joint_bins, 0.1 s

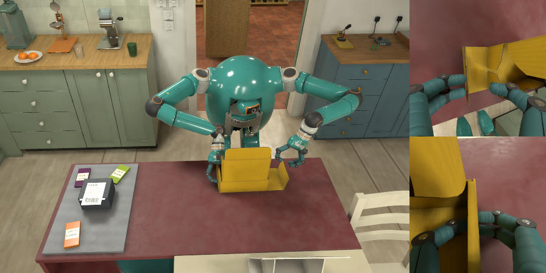R joints 100 66 -90 127 -144 74 8, 547 -167 21, 71 -2 -70, -1 -100 2, 4, tips 0 -14 129, 12 6 130, -12 7 130. L joints 94 71 -62 109 -80 69 -34, 512 127 98, 17 -41 -90, -8 -91 40, 34, tips 0 26 129, 12 -25 131, -12 -26 131. Torso joints 434. Base. Camera 1515 -277 1113, -76 4 -64, 5 100 0

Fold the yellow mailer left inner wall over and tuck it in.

128 128 128 128 128 128 128 0 128 128 128 128 128 128 128 128 128 134 124 124 128 122 137 135 70 128 128 128 128 128 128 128 128 128 128 128 128 128
